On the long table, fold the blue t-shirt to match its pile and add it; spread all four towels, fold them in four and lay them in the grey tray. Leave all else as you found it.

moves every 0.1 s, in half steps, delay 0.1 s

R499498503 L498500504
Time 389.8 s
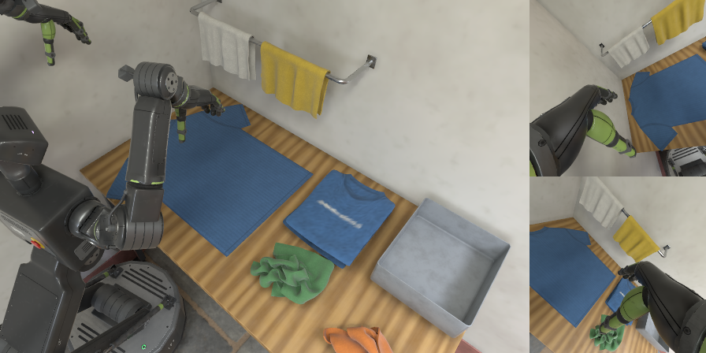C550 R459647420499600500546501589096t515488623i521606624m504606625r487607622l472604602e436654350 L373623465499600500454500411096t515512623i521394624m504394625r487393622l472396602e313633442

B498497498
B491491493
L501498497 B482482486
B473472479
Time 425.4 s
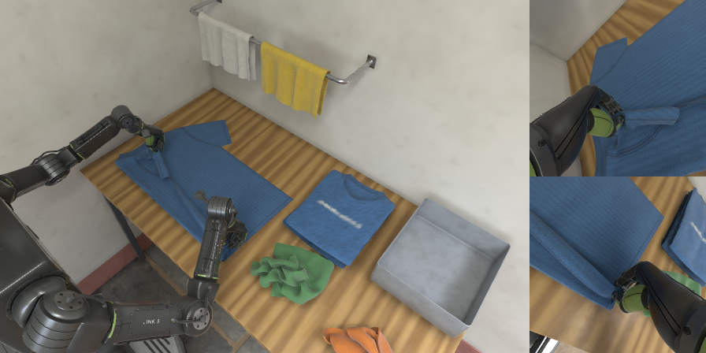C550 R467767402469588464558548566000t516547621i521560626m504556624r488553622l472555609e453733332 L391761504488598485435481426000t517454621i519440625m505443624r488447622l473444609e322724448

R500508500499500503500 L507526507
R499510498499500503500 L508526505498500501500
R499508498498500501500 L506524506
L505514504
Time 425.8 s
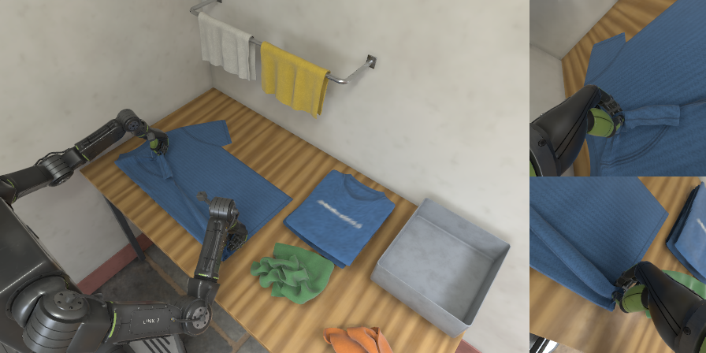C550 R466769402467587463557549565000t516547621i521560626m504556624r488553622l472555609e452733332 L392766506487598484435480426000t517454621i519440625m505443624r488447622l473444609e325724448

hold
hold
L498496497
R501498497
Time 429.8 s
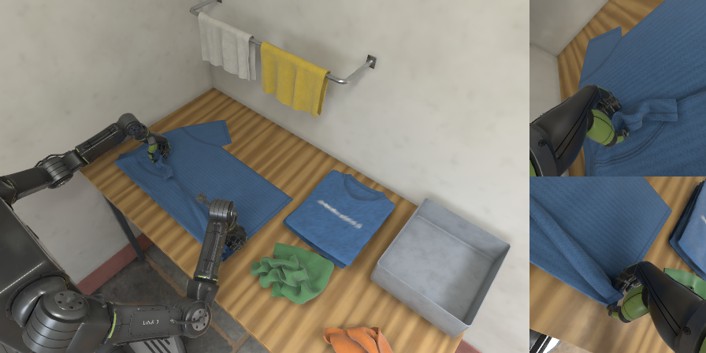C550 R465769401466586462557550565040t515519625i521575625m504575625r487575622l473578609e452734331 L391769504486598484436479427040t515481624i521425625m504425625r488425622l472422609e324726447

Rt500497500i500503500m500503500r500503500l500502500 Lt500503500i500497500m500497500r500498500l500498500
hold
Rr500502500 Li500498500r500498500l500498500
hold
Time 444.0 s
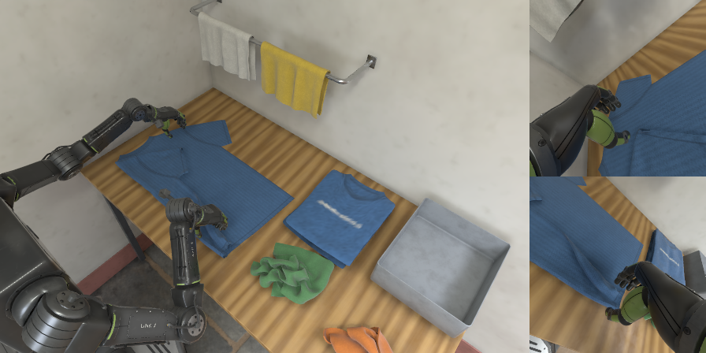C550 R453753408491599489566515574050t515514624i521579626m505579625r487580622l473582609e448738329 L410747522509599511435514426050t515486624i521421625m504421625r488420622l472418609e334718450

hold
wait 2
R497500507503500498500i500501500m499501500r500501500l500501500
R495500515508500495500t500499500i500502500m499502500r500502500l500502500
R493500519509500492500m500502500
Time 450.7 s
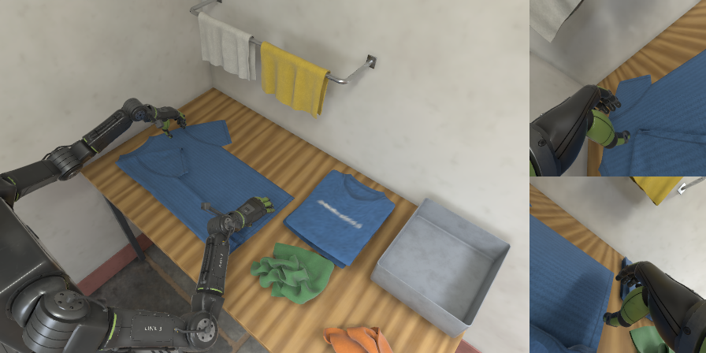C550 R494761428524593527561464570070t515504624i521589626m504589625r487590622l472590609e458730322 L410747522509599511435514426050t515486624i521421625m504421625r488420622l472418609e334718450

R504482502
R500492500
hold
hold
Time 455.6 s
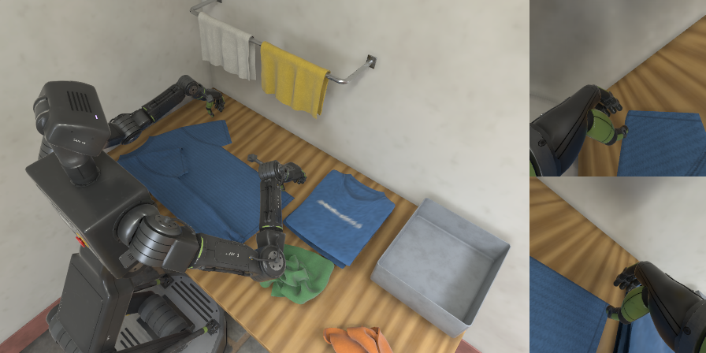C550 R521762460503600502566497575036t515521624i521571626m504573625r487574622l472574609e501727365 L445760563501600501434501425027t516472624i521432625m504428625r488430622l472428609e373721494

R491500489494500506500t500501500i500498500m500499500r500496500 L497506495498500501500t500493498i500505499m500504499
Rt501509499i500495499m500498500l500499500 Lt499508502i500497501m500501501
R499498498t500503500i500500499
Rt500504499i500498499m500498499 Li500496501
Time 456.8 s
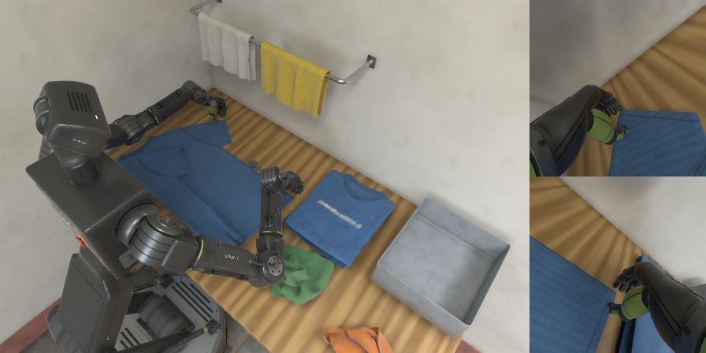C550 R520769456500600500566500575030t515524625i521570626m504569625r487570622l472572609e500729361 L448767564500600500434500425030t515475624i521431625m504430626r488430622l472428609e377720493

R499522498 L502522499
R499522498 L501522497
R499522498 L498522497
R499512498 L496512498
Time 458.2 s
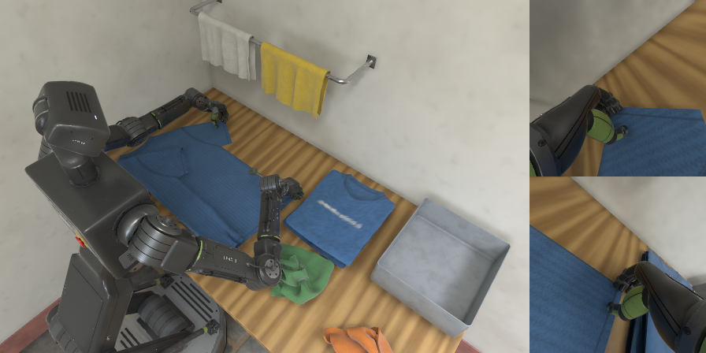C550 R520776456500600500566500575030t515524625i521570626m504569625r487570622l472572609e498731361 L448774564501600500434501425030t515476624i521431625m504431626r488430622l472428609e380721491

hold
R499506498t499502500i500499500r500495500l500496500 L496508498t500499500m500501500r500504500l500504500
R499506498t500507499i500496499m500499500r500493500l500493500 L495508496t501493499i500503500r500506500l500506500
R498506497t501515497i500492498m500497499l500494500 Lt501487497i500506499m500503499
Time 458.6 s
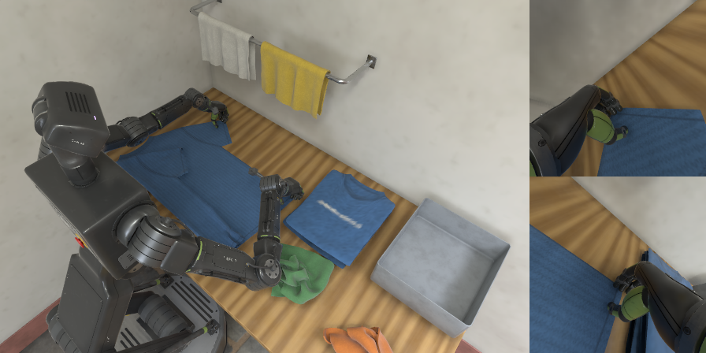C550 R520776456500600500566500575029t515525624i521568625m504569625r487566622l472569609e498731361 L448774564501600500434501425029t515475624i521431625m504431625r488433622l472431609e380721491

R497506495t502524492i500488496m500494498 L494508494t502479494i500511497m500506498l500503500
R497506495t503530488i499485495m500492497 Lt503473490i499514495m500508497r500502500l500502500
R495504496t503523490i499487496m500493498r500499500l500499500 L494506494t502478491i499512496m500507498r500502500l500503500
R494502494t502516493i499489497m500495499r500498500l500498500 L493504493t502484493i500510497m500506499r500503500
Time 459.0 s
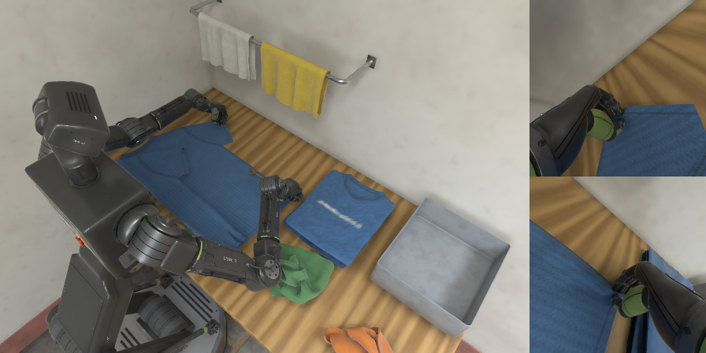C550 R520777455500600500566500575000t516545618i521559623m504562622r487563622l472565609e498731360 L448775564501600500434501425001t516455619i520441622m504438623r488437622l472435609e379722491

Rt502515493i500488496m500495499r500497500l500497500 L493504493r500503500l500503500
R497504495t502516493i500486496m500495500r500496500l500496500 L494506494t502485493i500513496m500505499r500504500l500503500
R497506495m501494500r500496500l500496500 L494508494i499514496r500504500l500504500
R496506493t502517492i499485495m501494499 L493508493m500504500
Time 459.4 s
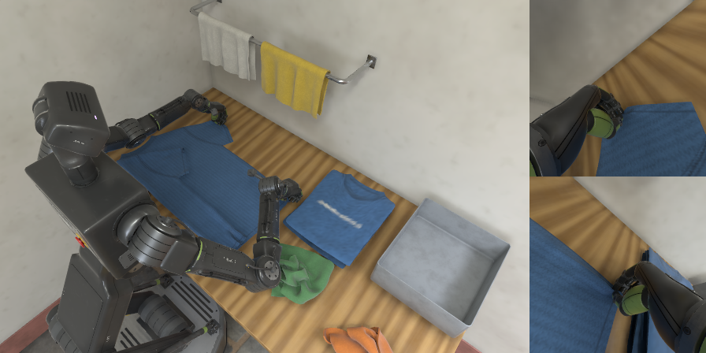C550 R519776455500600501566499575000t516547619i521560624m504559624r487559622l472561609e498732360 L447775563501600501434501425000t516451618i521440624m504444622r488441622l472439609e378722491

Ri499484494m501494498r500497500l500497500 L493510493t502487494i499515495r500503500l501503500
R494508494t502518491i499483494m500493498r500497500l500497500 L493510493t503488494i499514495m500503500r500503500l501503500
R496508493t503519490 L493508493t503487494i499514495m500503499
R495508492t503520489i500481493m500493497 Lt503486493i499515495m500504499r500502500l500502500
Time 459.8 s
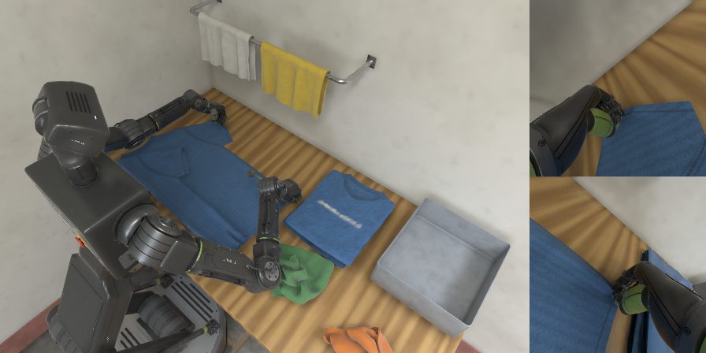C550 R519776455500600501566499575000t516547620i520560624m504558624r487556622l472558609e498732359 L447775563501600501434501425000t516448617i521443624m504446623r488444622l473442609e377723491

Rt503522488i500480493m500492497r500499500l500499500 L493510493t504484491i499516493m500505498r500502500l500502500
R494508494r500499500 Lt504483491i498517493m501506498r500502500l500502500
R494508494t503523487r500498500l500498500 L495510492i497517493r500502500l500502500
Rt503523487i496481492m501493497r500498500l501498500
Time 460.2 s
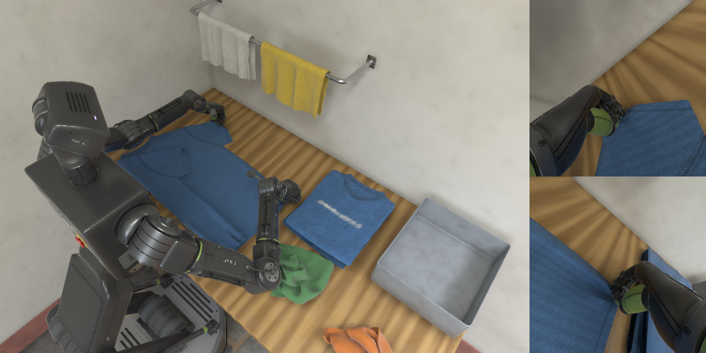C550 R519776454500600501566499575000t517548620i524557625m504555624r487555622l472557609e498732359 L447775562501600501434501425000t515446618i522445624m504447623r488447622l473445609e376724491

Ri495481492r500498500l501498500 Lt504483490m500506498r500502500l500501500
Rm501492497 Lt504482489i499518492m500507497l500501500
Ri495481492r500499500l500499500 L494510499i499519492l500501500
Ri498480491 Ll500501500
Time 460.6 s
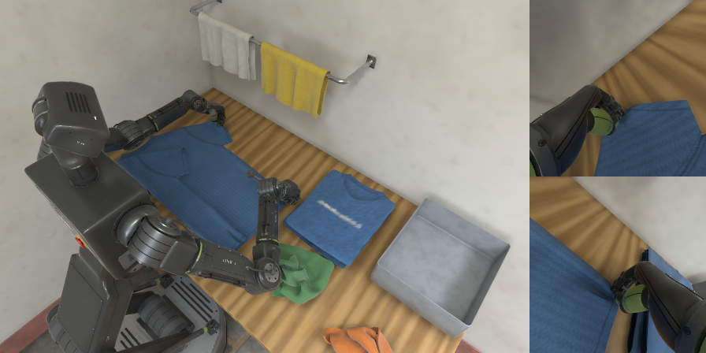C550 R518776454500600501566499575000t515549619i521558625m504556624r487553622l473555609e498732359 L446775562501600501434501425000t515445617i525449623m504447623r488449622l473446609e376724491

Rt505523487i499479491r500499500l500499500 L498506497499500503500t503487492i496510495r500501500l500501500
R499498498500500500500i501479491m501491496 L499498498500500500500t501515509i499497504m500500503r500504500l500504500
Ll500504500
Rm501490495r500499500l500499500 L499500498t500513508i497499502m500502502
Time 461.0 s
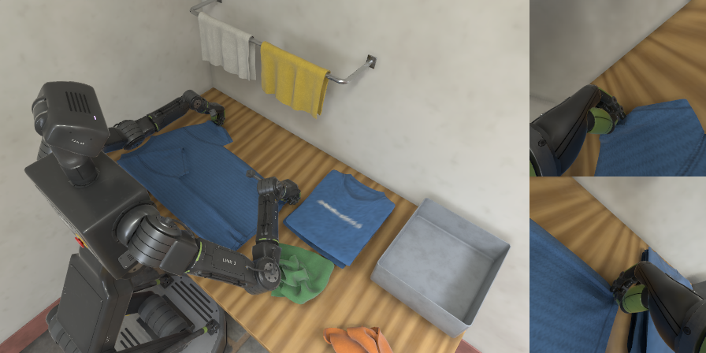C550 R518776454500600501566499575000t514550619i523555625m504557625r487552622l473554609e498732359 L447775562501600500434501425000t515444618i523450625m504449624r488451622l472449609e376724491

R499500498m501489495 Lt501509505i498504498m500504500
Ri500480491 Lt501508504i499505498
Lt502502500i498509497m501504498
Lt504489493i497516494m502507496
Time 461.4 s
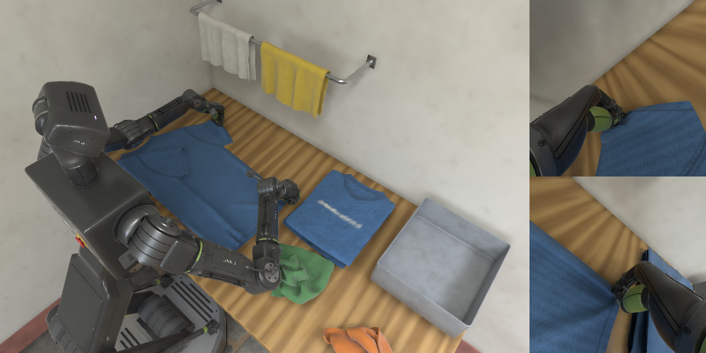C550 R518776454500600501566499575000t511550619i519556625m502557625r487551622l473553609e498732359 L447774562501600501434501425000t514445621i522449626m503451626r488453622l472451609e376724491

Rt508523487 Lt506477484i496523489m502510494
Lt506477485
hold
Rr500499500 Lt505479486
Rl500499500 L498498497t504483489i496518491m501508495r500499500l500499500
L498488497t502495498i498510496m500504498r500498500l500497500
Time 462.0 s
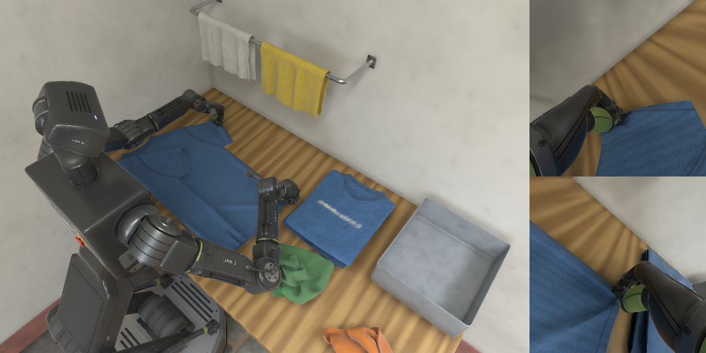C550 R518776454500600501566499575000t511550619i518556625m502557626r487550622l473553609e498732359 L447774562501600501434501425000t514444619i523450625m504451625r488453622l472451609e376724491

L498480497499500503500t501515504i499496499m500493500r500489501l500491500
L498476497t500518505i499493501m500494500r500495500l500494500
L499478498t500523505i498489500m500489500r500489500l500488500
L499484498t501521506i500491501m500494501r500495499l500496500
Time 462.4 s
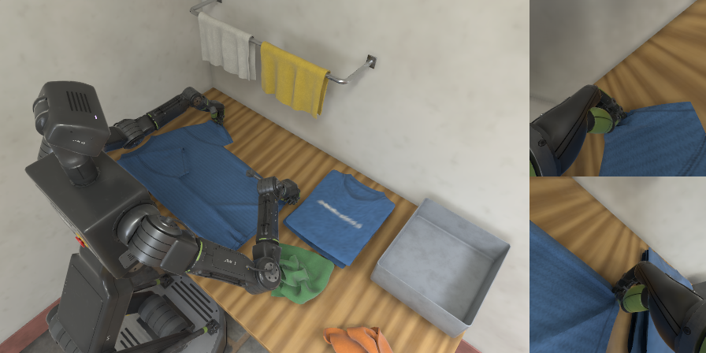C550 R518776454500600501566499575000t511550619i518556625m502557626r487550622l473552609e498732359 L446771562500600500434500425000t514445618i523449625m504448624r488446622l473444609e375723491

L499488498t501527507i499487501m500491501r500489500l501493500
L499490498t501525507i500489502m500490502r500495500l500495500
L499490498t500532507i500482503m500487502r500490500l500491500
L499492496t500517503i499491502m500490502r500496500l500494500
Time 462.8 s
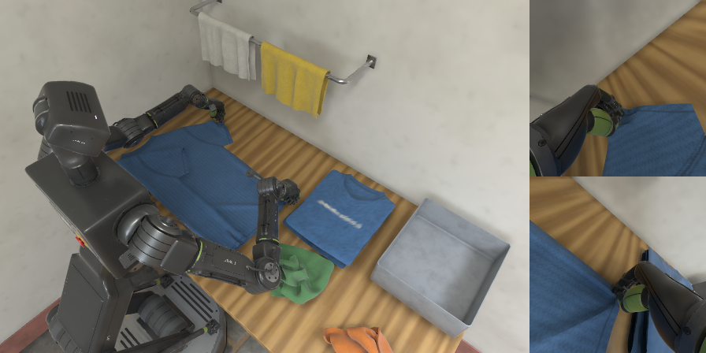C550 R518776454500600501566499575000t511550619i518556625m502557626r487550622l473552609e498732358 L446769562500600500434500425016t515468624i522436626m504438625r488435622l473434609e375723492

L499492496t500512500i499490500m500488500r500491500l500490500
L498494497t500504500i499497499m500494500r500496500l500496500
Lt500508500i500493499m500491500r500491500l500491500
L498498497
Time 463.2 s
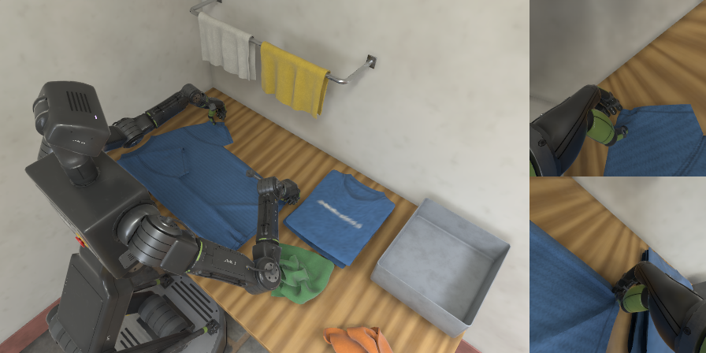C550 R518776454500600501566499575000t511550619i518556625m502557626r487550622l473552609e498732358 L446768562500600500434500425034t515478624i521428626m504428625r488428622l473426609e375723492

Li500495500
Lr500499500
hold
Lt500501500m500499500
Lt500503500i500498500m500497500r500498500l500498500
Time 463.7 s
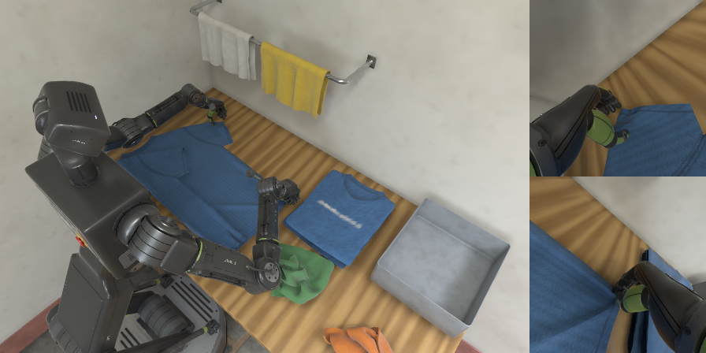C550 R518776454500600501566499575000t511550619i518556625m502557626r487550622l473552609e498732358 L446768562500600500434500425045t515483624i521423625m504423625r488423622l473420609e375723492

L498496497
hold
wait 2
L499506496
L498512494
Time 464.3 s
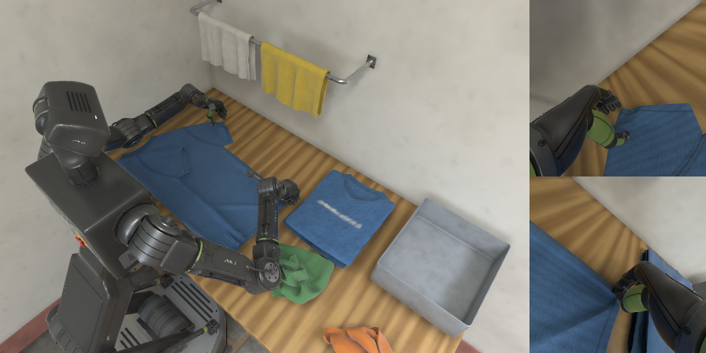C550 R518776454500600501566499575000t511550619i518556625m502557626r487550622l473552609e498732358 L446768561500600500434500425050t514486624i521421625m504420625r488421622l473419610e374723492

L497514492
L497514492
L497514492
L499512491
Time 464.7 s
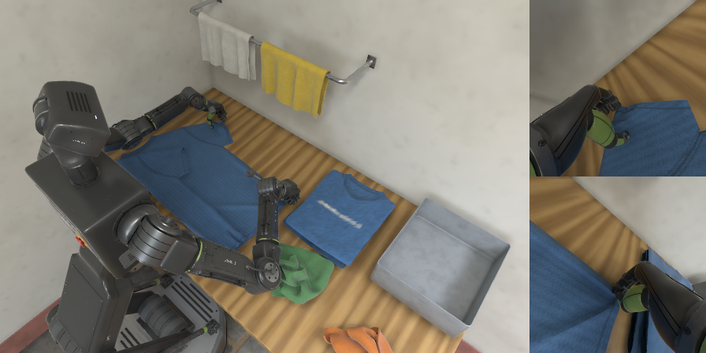C550 R518776454500600501566499575000t511550619i518556625m502557626r487550622l473552609e498732358 L445772560500600500434500425050t514486624i521421625m504420625r488421622l473419610e374725490

L498506494
hold
L499498498
hold
hold
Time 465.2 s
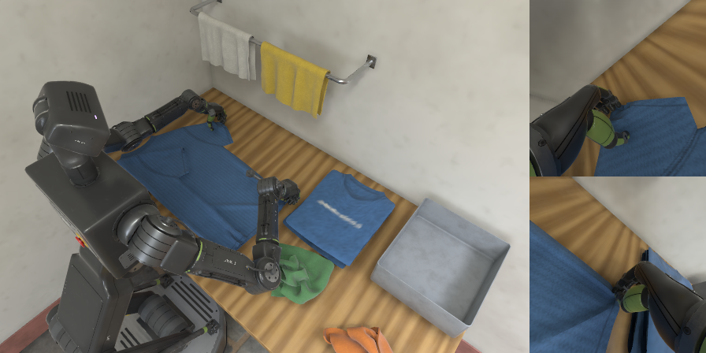C550 R518776454500600501566499575000t511550619i518556625m502557626r487550622l473552609e498732358 L445773560500600500434500425050t514486624i521421625m504420625r488421622l473419610e373726490

L499500498
L499504498
L499504498
L501504497
L501504497
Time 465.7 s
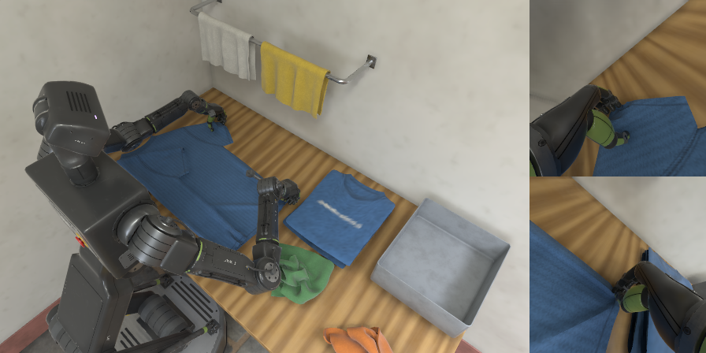C550 R518776454500600501566499575000t511550619i518556625m502557626r487550622l473552609e498732358 L445774560500600500434500425050t514486624i521421625m504421625r488421622l473419610e374726490

L499506498
L499508498i500499500
Lt501498500i500501500r500504500l500504500
L498506497t501492500i500503500m500501500r500506500l500506500
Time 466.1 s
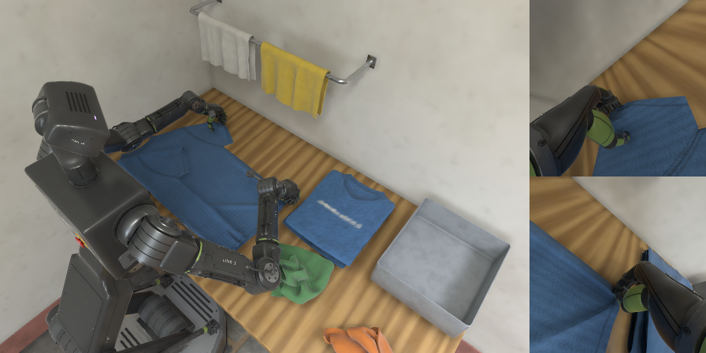C550 R518776454500600501566499575000t511550619i518556625m502558626r487550622l473552609e498732359 L446774560501600501434501425049t514486624i521422625m504421625r488422622l473421610e374726490

L495508496t501485498i500507499m500503499
Lt502475495i500512498m500507499
L494506494t503466490i499518496m501510498r500503500l500503500
L494506494499500503500t503474492i499515497m501510499r500504500l500504500
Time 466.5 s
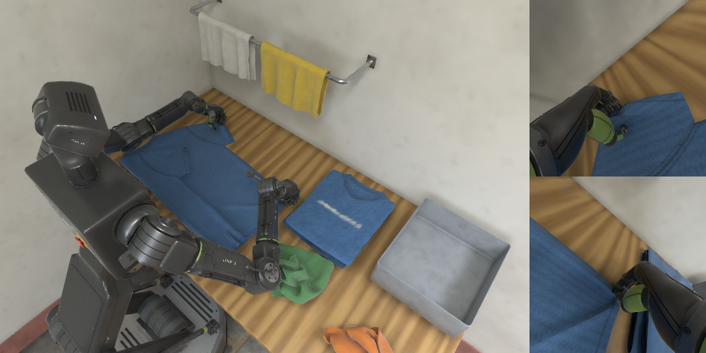C550 R518776454500600501566499575000t511550619i518556625m502557626r487550622l473552609e498732359 L445775559500600501434501425009t517457618i520437623m504429623r488427622l473426610e373726490

Lt501487496i500510498m500508499r500507500l500507500
L495504496498500501500t500500501i500504500m500505500r500507500l500507500
Lt499505503i500502501m500503501r500507500l500507500
L494506494t499507504i500501501r500505500l500505500
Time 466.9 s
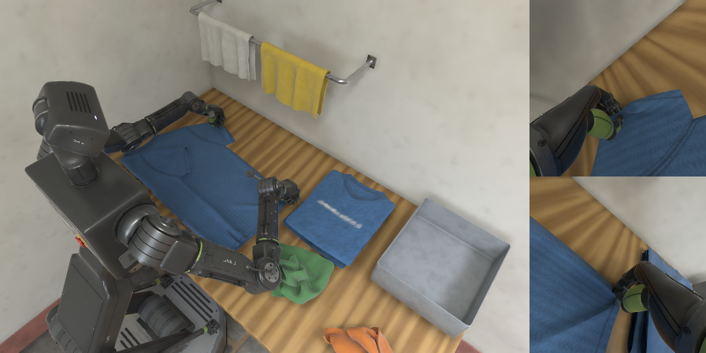C550 R518776454500600501566499575000t511550619i518556625m502558626r487550622l473552609e498732359 L445775559500600500434500425003t517455618i521439623m504436623r488435622l473433610e373726490

Lt499507503r500504500l500504500
L494508494t499506503i500499501m500500501r500503500l500503500
L494508494t500503502i500500501m500501501r500503500
L493510493t500497499i500503500m500502500
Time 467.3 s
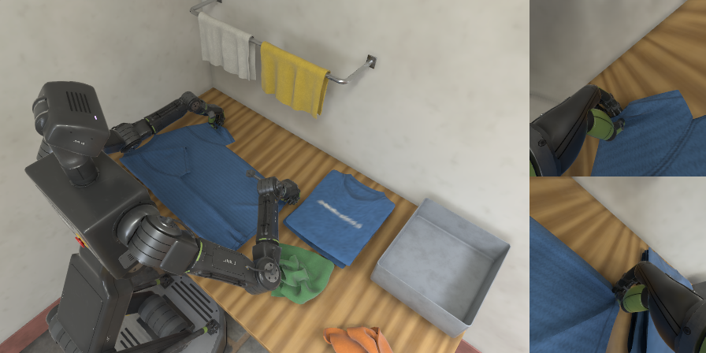C550 R518776454500600501566499575000t511550619i518556625m502558626r487550622l473552609e498732359 L445775559500600501434501425008t516462622i520439624m504437624r488440622l473438610e373727489

Lt501492497i500505499m500504499r500502500l500502500
L493510493t501488495i500508498m500505499r500502500
Lt502487495i500508498m500505499
L494508494t503480491i500512496m500506499l500501500
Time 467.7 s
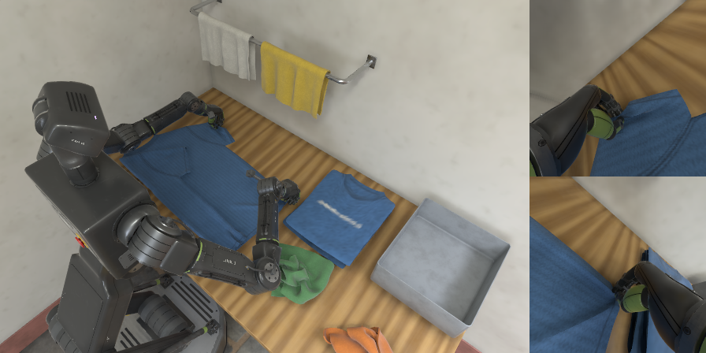C550 R518776454500600501566499575000t511550619i518556625m502558626r487550622l473552609e498732359 L444775558500600501434501425000t516457621i521442624m504442623r488442622l472439610e372727489

L494508494t503478489i499514495m500506498r500501500l500502500
L494510494t503476488i499516494m500506498r500502500l500503500
L493510493t503476487i499518493r500503500l500503500
Lt504475487m500505498l500503500
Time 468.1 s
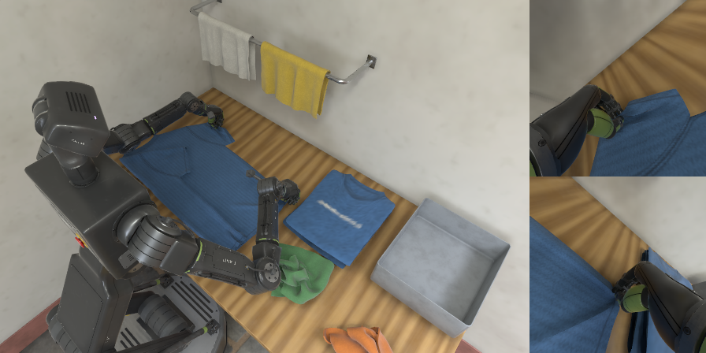C550 R518776454500600501566499575000t511550619i518556625m502558626r487550622l473552609e498732359 L444775558501600501434501425000t516455621i522441624m504445623r488444622l472442610e371728489

L494510494t503475486i499520492m500506498r500503500
Lt503475486
L496508493l500501500
Lt503475486m501506498r500501500l500502500
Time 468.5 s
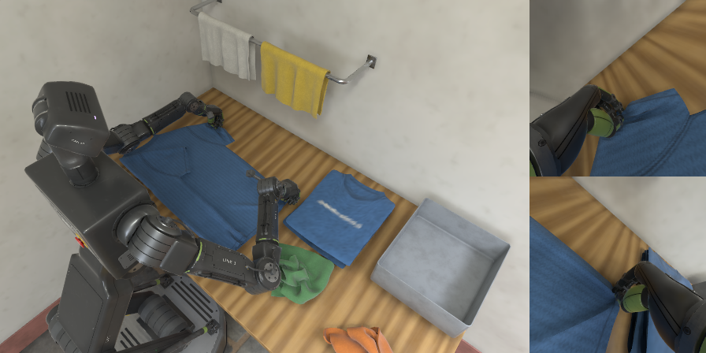C550 R518776454500600501566499575000t511550619i518556625m502557626r487550622l473552609e498732359 L444775558500600500434501425000t517454621i525442625m504445623r488446622l472444610e371728489

Lr500501500
Li495519492
hold
Li495520492m500507497
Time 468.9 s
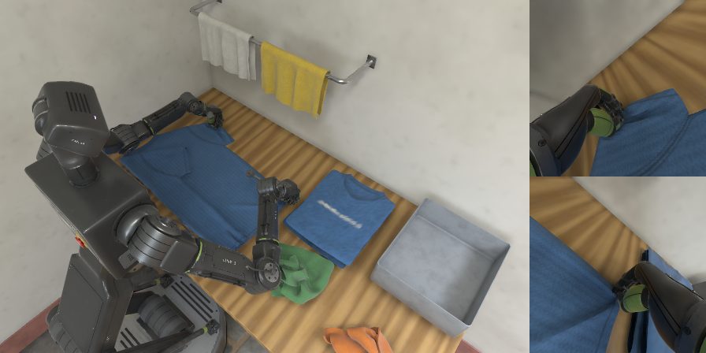C550 R518776454500600501566499575000t511550619i518556625m502558626r487550622l473552609e498732359 L444775557501600500434501425000t516454621i523442625m505446623r488447622l472446610e371728489

Lr500501500
Lt504475486
Li501522491
Ll500501500
hold
R499496498 L492504498t505474486
R496488498 L490494495
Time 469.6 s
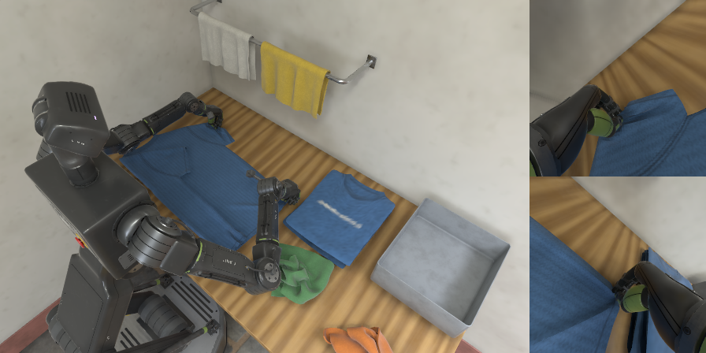C550 R518776454500600501566499575000t511550619i518556625m502558626r487550622l473552609e498732359 L444774557500600500434500425000t514454621i518441625m504446623r488448622l472447610e371728489

R494480494 L487484492t505474485
R493474493 L489474490i502523490m501507497r500501500
R492474491497500499500 L487468487499500503500
R492474491 L486464485
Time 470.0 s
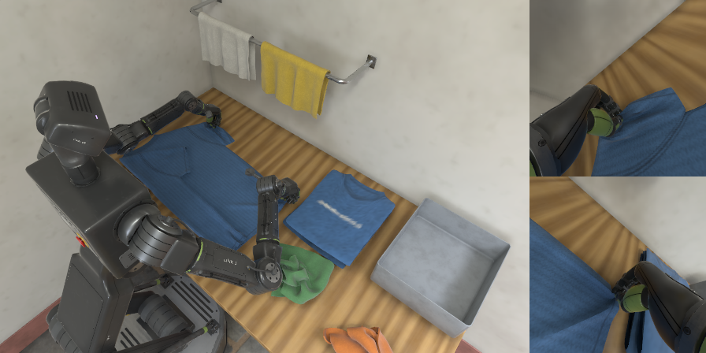C550 R517772453500600501566500575000t511550619i518556625m502558626r487550622l473552609e499731358 L442771556499600500434500425000t516453621i522441626m504446624r488448622l472447610e367729489

R492476491 L486466485l500501500
R495476492 L486468483t503475486i494521491
R495480492 L486470483
R493482493 L485472484
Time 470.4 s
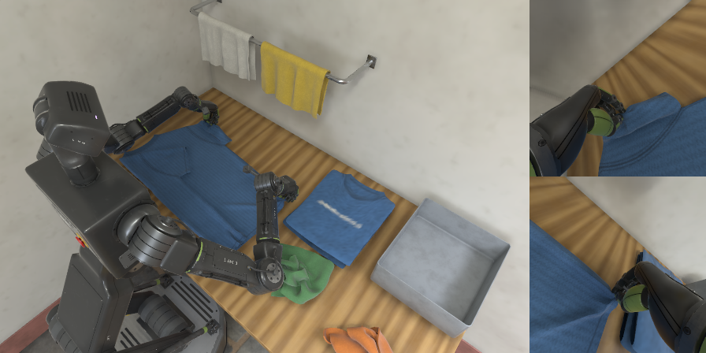C550 R516767451500600499566500575000t511550619i518556625m502558626r487550622l473552609e500729357 L439763552499600500434499425000t515452621i524442626m504446624r488449622l472448610e363729490

R493486493 L486476485i496522490m500508496r500501500
R496488493 L490480488
R497494495 L492488491t505475485i497523490
Lm502508497
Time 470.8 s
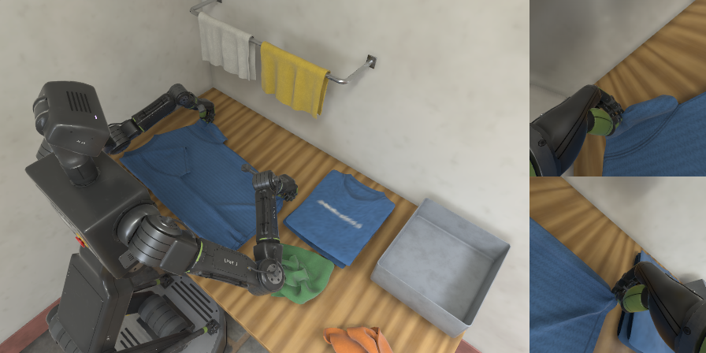C550 R515765450500600499566500575000t511550619i518556625m502558626r487550622l473552609e500729356 L437760550499600500434499425000t513451620i520441626m502446624r488450622l472448610e361729490

R499498498 L499498498
Lm502509496
Ll500501500
hold
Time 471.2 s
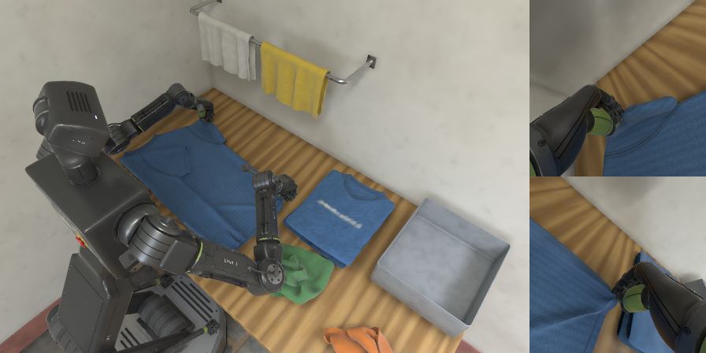C550 R515765450500600499566500575000t511550619i518556625m502558626r487550622l473552609e500729356 L437760550499600500434499425000t514452621i522442626m504446624r488450622l472449610e361729490

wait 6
R497494495502500499500 L494488494
R496490493 L490478488501500497500
R495486492503500498500 L487474484
R493488493 L486476485502500499500
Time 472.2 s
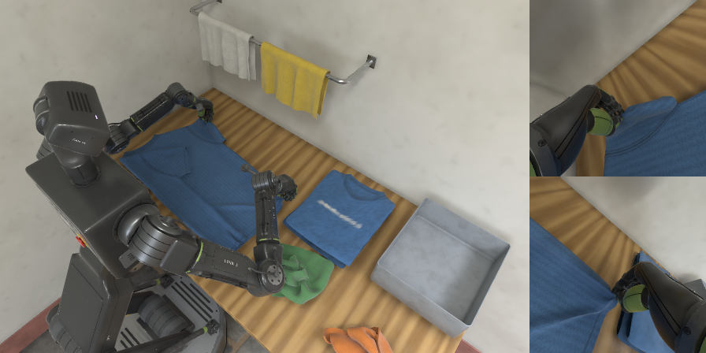C550 R514763449501600501566499575000t511550619i518556625m502558626r487550622l473552609e500729355 L435756548500600500434500425000t514452621i522442626m504446624r488450622l472449610e358730490

R493488493503500498500 L486476485502500499500
R493488493503502498500 L487476484502500499500
R492486491503502498500 L485474484502500499500
R493486490503500498500 L484472482502500496500
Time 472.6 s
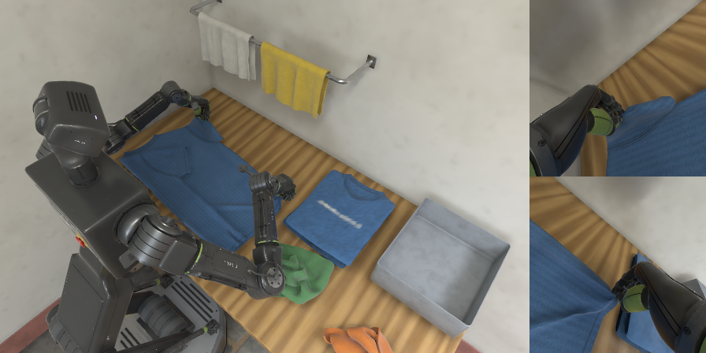C550 R513761448502600503566496575000t511551619i518556625m502558626r487550622l473552609e500729353 L432751545501600502434502425000t514452621i522442626m504446624r488450622l472449610e355730490

R492486488503500498500 L482472480
R491486489503500498500 L481472479502500499500
R490484488503500498500 L479470478502500499500
R490484488502500496500 L479472475502500496500
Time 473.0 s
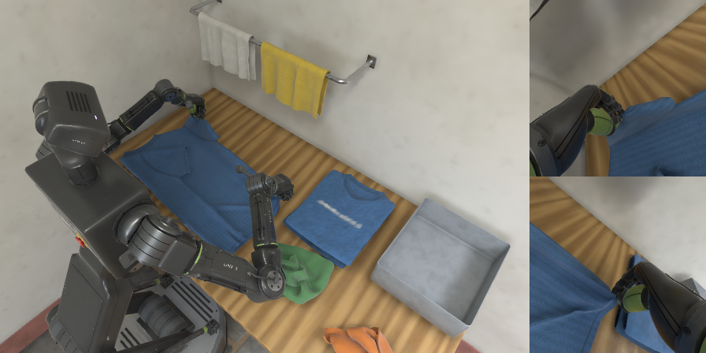C550 R511758446504600506566493575000t511551619i518556625m502558626r487550622l473552609e500728350 L428746541503600503434504425000t514452621i522442626m504446624r488450622l472449610e350730489

R487484487504500495500 L476472475502500496500
R486482485507500496500 L475468473503502498500
R486480483508500495500 L473466470503500498500
R484480482507500493500 L469464468505500497500
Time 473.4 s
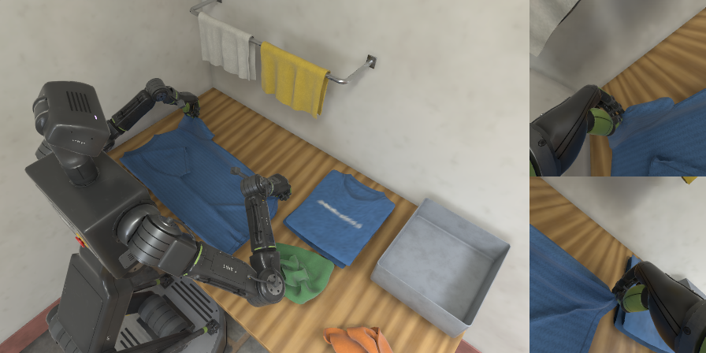C550 R509755444507599509566488574000t511551619i518556625m502558626r487550622l473552609e500728347 L424740536505600505434507425000t514452621i522442626m504446624r488450622l472449610e344730488

R482480480509500492500 L468466466505500497500
R482482480509500492500 L468468466504500495500
R482486480507500493500e499496477 L468476466502500496500
R484492482507500493500e498496475 L468484466503500498500
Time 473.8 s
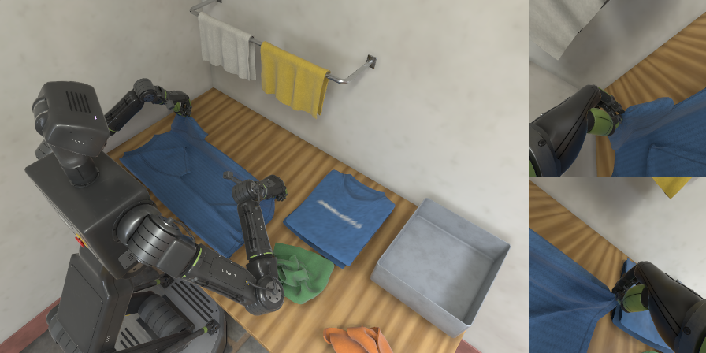C550 R505751440514598516565479573000t511551619i518556625m502558626r487550622l473552609e499728341 L417733528509599509435513425000t514452621i522442626m504446624r488450622l472449610e336730486

R485500484509500492500 L467496464505500497500
R485508484510500493500 L467508464506500494500
R485514484510500493500 L467522464506500494500
R485518484507500493500 L468530466505500497500
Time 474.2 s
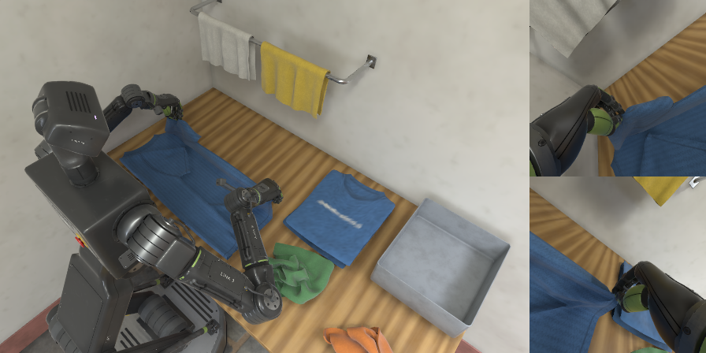C550 R503752438519596522563471572000t511551619i518556625m502558626r487550622l473552609e497729335 L411734522512598513435518426000t514452621i522442626m504446624r488450622l472449610e326732480

R486522485507500493500 L468536466505500497500
R490524488509502492500 L470538469505500497500
R493524490509502492500 L471536471505500497500
R493522493508500495500 L475534473506500494500
